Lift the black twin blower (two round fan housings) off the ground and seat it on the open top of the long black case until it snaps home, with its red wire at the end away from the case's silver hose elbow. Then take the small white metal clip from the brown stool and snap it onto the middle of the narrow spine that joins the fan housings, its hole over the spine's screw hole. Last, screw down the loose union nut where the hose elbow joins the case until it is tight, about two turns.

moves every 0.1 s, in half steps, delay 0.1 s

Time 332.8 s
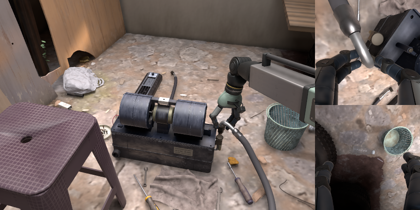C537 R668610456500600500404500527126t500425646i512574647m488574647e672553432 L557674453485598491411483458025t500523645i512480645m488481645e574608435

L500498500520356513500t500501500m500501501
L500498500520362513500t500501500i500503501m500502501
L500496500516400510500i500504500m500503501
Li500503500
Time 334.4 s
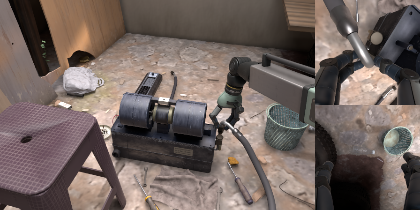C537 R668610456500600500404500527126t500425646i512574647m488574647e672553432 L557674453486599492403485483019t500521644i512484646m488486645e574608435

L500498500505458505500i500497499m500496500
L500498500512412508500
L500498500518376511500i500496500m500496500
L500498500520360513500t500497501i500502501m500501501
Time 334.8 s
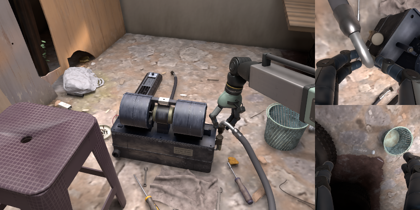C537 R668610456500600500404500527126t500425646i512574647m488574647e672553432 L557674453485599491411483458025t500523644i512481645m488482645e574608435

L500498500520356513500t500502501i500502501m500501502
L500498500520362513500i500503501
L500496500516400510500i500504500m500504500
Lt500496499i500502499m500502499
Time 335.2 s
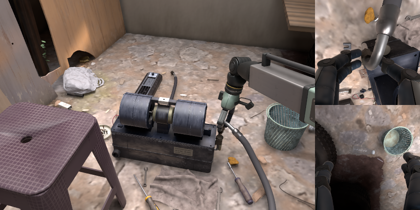C537 R668610456500600500404500527126t500425646i512574647m488574647e672553432 L557674453486599491468487406026t500525645i512482646m488482647e574608435

Lt500482494i500511496m500511496
L500498500500502500500t500470487i500520491m500520491
L500498500493544495500t500465479i500527486m500527486
L502498500487588492500t500466480i500527486m500525487
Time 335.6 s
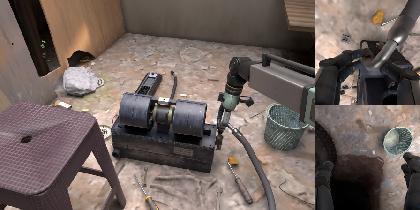C537 R668610456500600500404500527126t500425646i512574647m488574647e672553432 L557674453485599491482489402016t500519644i512485645m488487645e574608435

L502496500482624489500t500465480i500528486m500525488
L502496500480640487500
L502496500478644487500
L502498500478638487500t500473486i500522491m500519492
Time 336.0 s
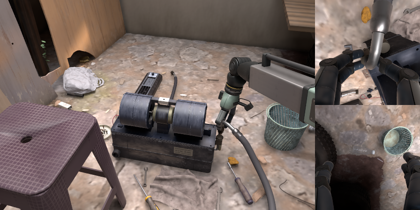C537 R668610456500600500404500527126t500425646i512574647m488574647e672553432 L557674453486599492426484435015t500519644i512485645m488487644e573608434

L502498500483602493500t500490496i500508497m500507498
Lt500501500i500499500m500499500
L502498498494524499500t500503500i500497499m500496500
L502498498498502500500t500504500i500496499m500495500
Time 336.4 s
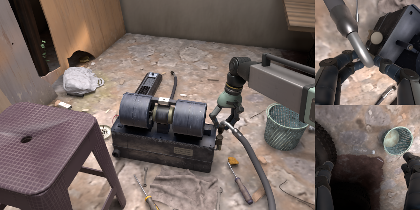C537 R668610456500600500404500527126t500425646i512574647m488574647e672553432 L557674453486599492403484483018t500521645i512483646m488487645e574608435

L500498498505458503500m500496500
L500498500512412508500i500498500m500497500
L500498500518376511500t500499499
L500496500520360513500t500496501i500502501m500500502
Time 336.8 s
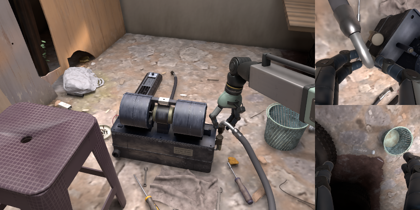C537 R668610456500600500404500527126t500425646i512574647m488574647e672553432 L557674453486599491411483458025t500524644i512480645m488482645e574608435

L500496500521356515500t500495501
L500496500520362513500t500503501
L500498500514400510500i500503500m500503500
Lt500499500i500499500m500501500
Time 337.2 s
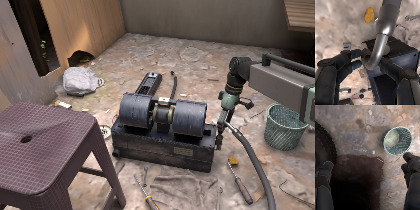C537 R668610456500600500404500527126t500425646i512574647m488574647e672553432 L557674453485598491469487406024t500523645i512482646m488482647e574608435

L500498500t500482494i500510497m500511496
Lt500468485i500520491m500521490
Lt500467482i500524489m500524488
Lt500466480i500526487m500525487
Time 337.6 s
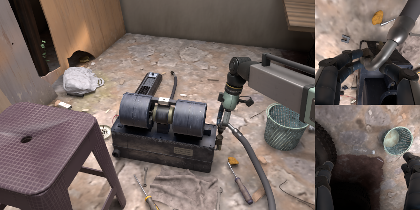C537 R668610456500600500404500527126t500425646i512574647m488574647e672553432 L557674453485598491484488402015t500518644i512485645m488486645e574608435

Lt500465479i500526487m500526487
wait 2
L502496502493544497500
L502496502487590492500
L502496502482628489500
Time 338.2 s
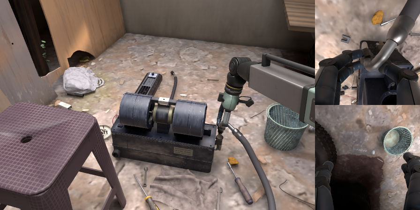C537 R668610456500600500404500527126t500425646i512574647m488574647e672553432 L557674453485599491473487404015t500518644i512485645m488487645e574608435

L502496502480642487500
L502496502478644487500
L502496500478638487500t500473486i500521491m500519492
L504496499482602491500t500490496i500507497m500506498
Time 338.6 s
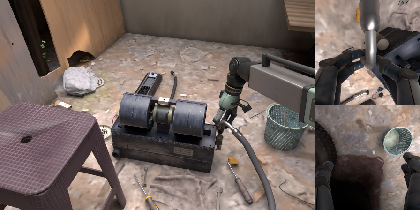C537 R668610456500600500404500527126t500425646i512574647m488574647e672553432 L557674453486599492414484451015t500518644i512485645m488487645e573608435

L504496499489560496500t500501500i500499500m500499500
Lt500503500i500497500m500496500
L502496498498502500500t500504500i500496500m500494501
L500498498505458505500
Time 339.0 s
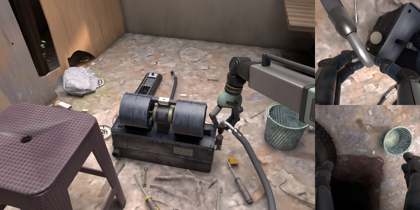C537 R668610456500600500404500527126t500425646i512574647m488574647e672553432 L557674453486599492402484484021t500522645i512482646m488485645e574608435

L500498500512412508500
L500498500518376511500i500498500m500496500
L500498500520362513500t500497501i500503501m500502501
L500498500520356513500t500501501i500503501
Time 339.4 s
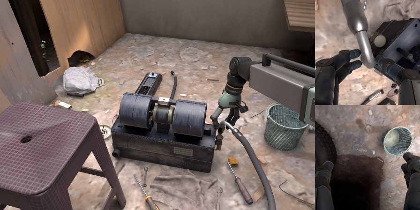C537 R668610456500600500404500527126t500425646i512574647m488574647e672553432 L557674453485599491421483441027t500524645i512479646m488481645e574608435

L500498500520362513500m500503501
L500498500516400510500t500499500m500500501
Lt500489497i500506498m500506498
Lt500475490i500517493m500517493
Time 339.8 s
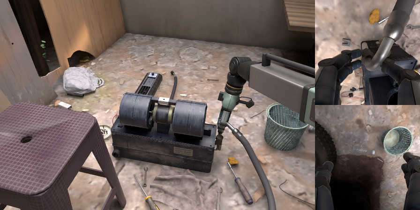C537 R668610456500600500404500527126t500425646i512574647m488574647e672553432 L557674453485599491479488403023t500523645i512482647m488483647e574608435

L500496500500502500500t500467482i500525488m500526487
L502496500493544495500t500467481i500526488m500524488
L502496502487588492500t500465479i500527487m500526487
L502496502480624489500t500466480m500524488
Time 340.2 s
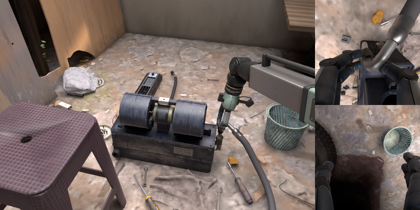C537 R668610456500600500404500527126t500425646i512574647m488574647e672553432 L557674453485599491472487405015t500518644i512485645m488487645e574608435

L502496502478640487500
L502496500478646487500i500526487
L502496500478640487500t500474486i500520491m500517492
L502496500482602491500t500490497i500507498m500506498
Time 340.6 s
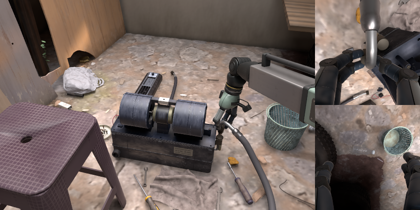C537 R668610456500600500404500527126t500425646i512574647m488574647e672553432 L557674453485599492414483451015t500518644i512485645m488488645e574608435

L502496498489558496500t500501500i500499500m500499500
L502496498494524499500t500503500i500497500m500496501
L502496498498502500500t500504500i500496500m500494501
L502496498505458505500t500506500i500494500m500489501
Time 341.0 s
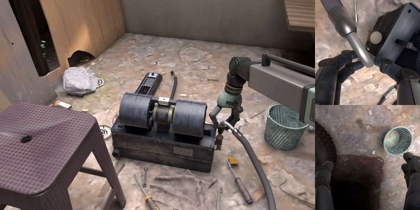C537 R668610456500600500404500527126t500425646i512574647m488574647e672553432 L557674453486599491403484484021t500522645i512482646m488485645e574608435

L500498500513412508500m500489501
L500498500518376511500t500502501m500493501
L500498500520362513500t500495501i500504501m500503501
L500498500520356513500t500489500i500504500m500510500
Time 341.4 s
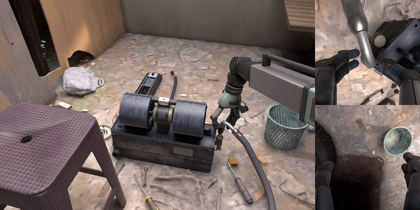C537 R668610456500600500404500527126t500425646i512574647m488574647e672553432 L557674453486599491421483441033t500526645i512477646m488475646e574608435

L500498500520362513500t500494500i500504500m500505500
L500498500516400510500t500497500i500505500m500506500
Lt500500499
Lt500492497i500504499m500505498
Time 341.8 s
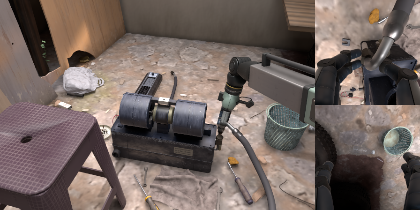C537 R668610456500600500404500527126t500425646i512574647m488574647e672553432 L557674453485599491479488403021t500520646i512482647m488483647e574608435

L502498500500504500500t500479491i500512495m500513494
L502496500493544495500t500470485i500519491m500520491
L502496502487590492500t500469483i500521490m500520490
L502496502482624489500t500470484m500519491
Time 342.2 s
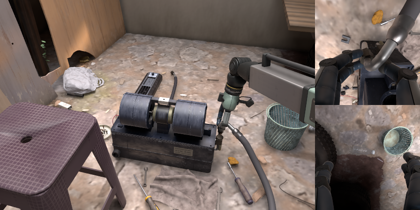C537 R668610456500600500404500527126t500425646i512574647m488574647e672553432 L557674452485599491472487405015t500518645i512484646m488486645e574608435

L502496502480640487500t500471485i500520491m500518492
L502496502478644487500
L502496500478638487500t500478490i500515494m500513495
L502496500482602491500t500492497i500505498m500504498
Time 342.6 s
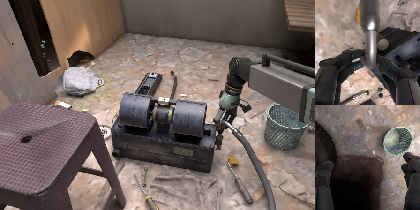C537 R668610456500600500404500527126t500425646i512574647m488574647e672553432 L557674453485599492414483451015t500518645i512484646m488487645e574608435

L504496499489560496500t500501500i500499500m500499500
Lt500503500i500497500m500497500
L502496498498502500500t500504500i500496500m500494501
L500496498505458503500t500505499i500494500m500490501
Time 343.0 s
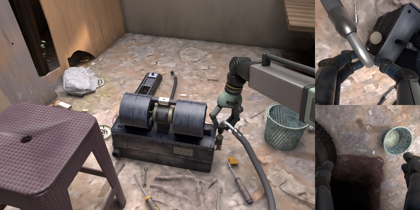C537 R668610456500600500404500527126t500425646i512574647m488574647e672553432 L557674453485599491403484484021t500522646i512482646m488485645e574608435

L500498500513412508500t500505499m500489501
L500498500518378511500t500503500m500494501
L500498500520362513500t500494501i500504501m500503501
L500498500520356513500t500490501i500504501m500510501
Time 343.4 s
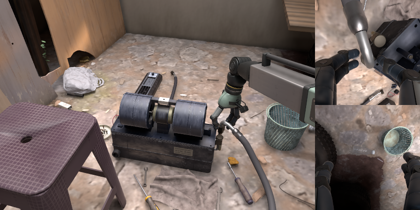C537 R668610456500600500404500527126t500425646i512574647m488574647e672553432 L557674453485599491421483441033t500526645i512477646m488475646e574608435

L500498500520362513500t500495500i500504500m500506500
L500498500516400510500t500499500i500506500m500506500
Lt500493497i500505498m500504498
Lt500480492i500513495m500513495
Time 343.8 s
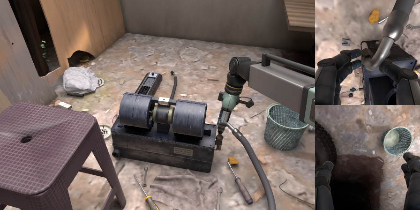C537 R668610456500600500404500527126t500425646i512574647m488574647e672553432 L557674453486599491479488403021t500521646i512483647m488483647e574608435

L500496500500502500500t500471485i500519491m500519491
L502496502493544497500t500471485i500520491m500519491
L502496502487590492500t500470484i500521490m500519491
L502496502482624489500t500471484i500522490
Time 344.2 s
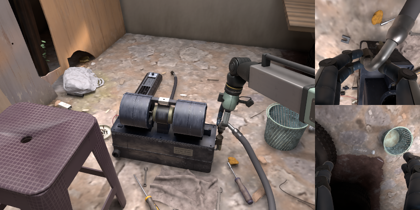C537 R668610456500600500404500527126t500425646i512574647m488574647e672553432 L557674452485599491473487405015t500518645i512484646m488486645e574608435

L502494502480640487500t500470484
L502494502478646487500t500470483
L502494502478640487500t500476488i500517493m500514494
L504496499482604491500t500491497i500506498m500505498
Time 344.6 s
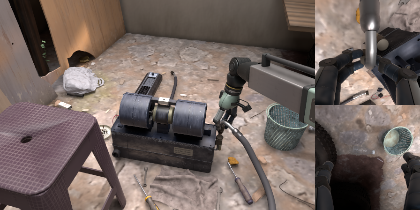C537 R668610456500600500404500527126t500425646i512574647m488574647e672553432 L557674453485599492414483451015t500518645i512484646m488487645e573608435

L504496499t500501500i500499500m500499500
L504496499496526499500t500503500i500497500m500496500
Lt500504500i500496500m500494501
Lt500505499i500494500m500491501
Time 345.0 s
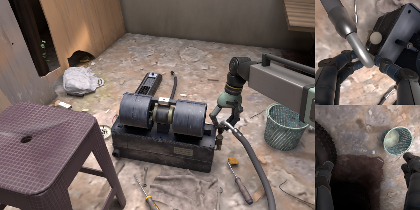C537 R668610456500600500404500527126t500425646i512574647m488574647e672553432 L557674453485599491403484484021t500522646i512482646m488484645e574608435

Lt500505499m500492501
Lt500503500m500495501
Lt500500501i500498501
hold
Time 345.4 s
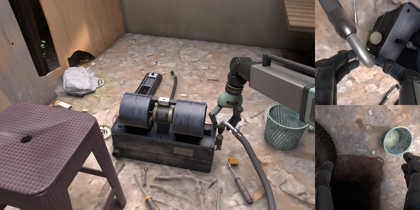C537 R668610456500600500404500527126t500425646i512574647m488574647e672553432 L558674453485599491402484486033t500526646i512476647m488476646e574608435

hold
L500498500507454503500
L500498500513408508500
L500498500518372511500
L500496498520360513500t500494500i500506500m500505501
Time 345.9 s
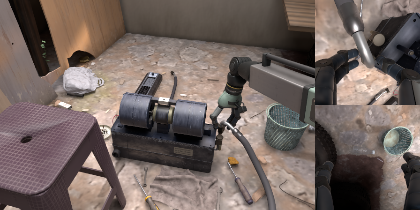C537 R668610456500600500404500527126t500425646i512574647m488574647e672553432 L558674453485599491416483449032t500525646i512476647m488476646e574608435

L500496500520356513500m500509501
L500496500520362513500t500494500i500506500m500505500
L500498500516400510500t500499500i500506500m500506500
Lt500489496i500507497m500507497
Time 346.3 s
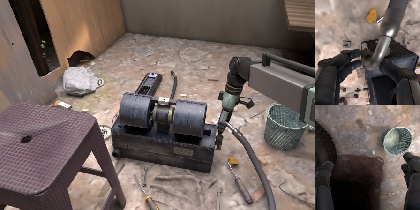C537 R668610456500600500404500527126t500425646i512574647m488574647e672553432 L557674453485599491475487404021t500521646i512482647m488482647e574608435

Lt500477489i500516493m500516493
L500498500500502500500t500470484i500521490m500521490
L502496502493544495500t500472486i500519492m500518492
L502496502487590492500t500470485i500521491m500519492
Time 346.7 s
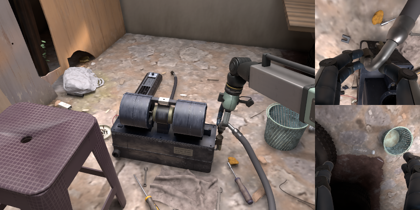C537 R668610456500600500404500527126t500425646i512574647m488574647e672553432 L557674453485599491478488403015t500518645i512484646m488486645e574608435

L502496502482624489500t500470484i500522490
L502496502480640487500
L502496502478646487500
L502496500478640487500t500478490i500516494m500513495
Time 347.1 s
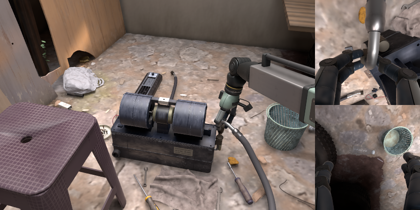C537 R668610456500600500404500527126t500425646i512574647m488574647e672553432 L557674453486599492420484443015t500518645i512484646m488487645e573608435

L502496500482602491500t500492497i500506498m500505498
L502496500489560496500t500501500i500499500m500499500
Lt500503500i500497500m500496501
L502496498498502500500t500504500i500496500m500494501
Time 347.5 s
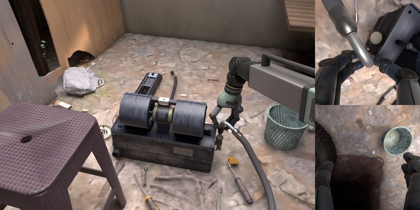C537 R668610456500600500404500527126t500425646i512574647m488574647e672553432 L557674453486599491403484484020t500521646i512482646m488486645e574608435

L502498498505458505500t500506500i500493500m500490501
L502498500512412508500i500495500m500489501
L500498500518378511500t500502500m500494501
L500498500520362513500t500495500i500504500m500504500
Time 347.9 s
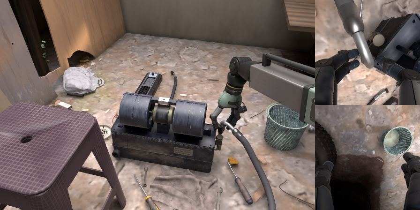C537 R668610456500600500404500527126t500425646i512574647m488574647e672553432 L558674453485598491416483449033t500526646i512477646m488475646e574608435

L500498500523356514500t500490500m500510500
L500498500520362513500t500495500m500505500
L500498500516400510500t500499500i500504500m500505500
L500498500509444505500i500504500m500501500
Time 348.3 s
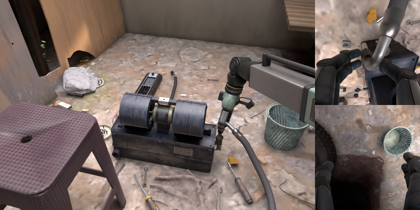C537 R668610456500600500404500527126t500425646i512574647m488574647e672553432 L557674453485598491475487404022t500521646i512481646m488482647e574608435

Li500504500
L500498500500502500500t500487495i500507497m500508497
L500498500493546495500t500479491i500511495m500514494
L500498500487590492500t500479491i500512495
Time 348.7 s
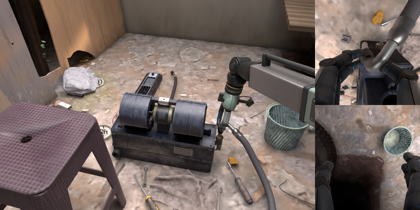C537 R668610456500600500404500527126t500425646i512574647m488574647e672553432 L557674453485599491478488403017t500519645i512484646m488485646e574608435

L500498502482624489500t500478490i500515494m500514494
L502496502480638487500t500475488i500518493m500516494
L502496502478644487500t500472485i500520491m500518492
L502496500480638487500t500477489i500516493m500515494
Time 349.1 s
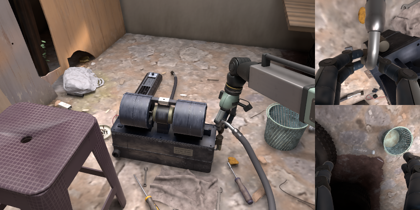C537 R668610456500600500404500527126t500425646i512574647m488574647e672553432 L557674453486599491420483443016t500518645i512484645m488486645e573608435

L502496500484602490500t500492497i500505498m500505498
L502496500491558495500t500501500i500499500m500499500
L502496500494524499500t500503500i500497500m500496500
L502496498498502500500t500505500i500495500m500494500
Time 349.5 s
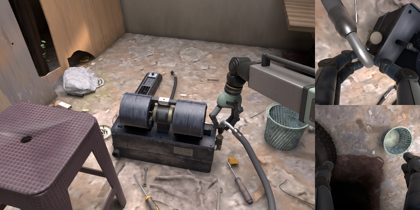C537 R668610456500600500404500527126t500425646i512574647m488574647e672553432 L557674453486599491403484484020t500521645i512482646m488485645e574608435

L502496498505458505500t500505500i500493500m500491501
L500496500513412508500t500504500i500495501m500491502
L500498500518376511500t500502500m500495501
L500498500520362513500t500495500i500504501m500503501
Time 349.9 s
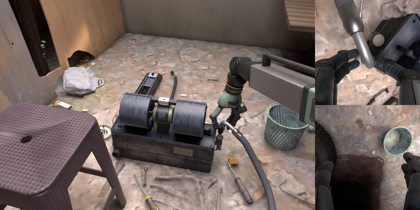C537 R668610456500600500404500527126t500425646i512574647m488574647e672553432 L557674453486599491416483449033t500526645i512476646m488476646e574608435

L500498500520356513500t500490500m500509500
L500498500520362513500t500495500i500505500m500504500
L500498500516400510500t500501500i500506500m500505500
Lt500493497i500506498m500505498
